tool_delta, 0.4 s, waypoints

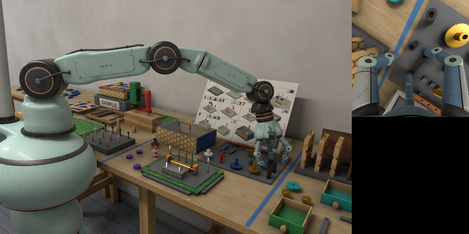R 351 437 875, 24 95 -19, -75 31 58, 67, tips 0 -36 145, 40 18 146, -40 19 146. Base. Camera 466, 0 30 95, 100 -1 0

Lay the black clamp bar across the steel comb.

R500500501500500500489t500495501i490504500m511503500 B500500500
